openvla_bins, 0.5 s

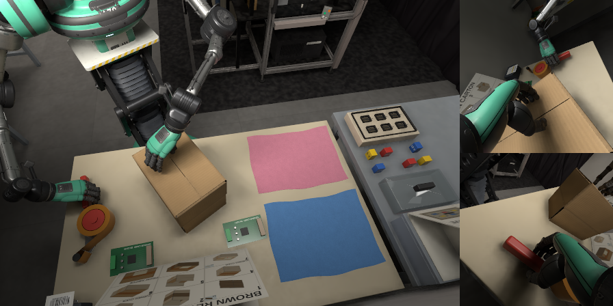R -519 157 930, -1 51 86, 91 -35 22, 39, tips 15 20 124, 21 73 125, 4 74 125, -12 75 122, -28 76 109. L -208 9 813, -1 51 86, 79 -53 32, 45, tips 16 -18 124, 21 -77 125, 4 -80 125, -12 -83 121, -27 -85 110. Base. Camera 1711, 0 -51 -86

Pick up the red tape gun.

128 128 128 128 128 128 59 128 131 128 128 122 128 128 122 128 128 122 128 128 122 128 128 128 128 128 128 128 145 128 128 128 128 128 128 128 128 128 128 128 128 128 128 128 128 128 128
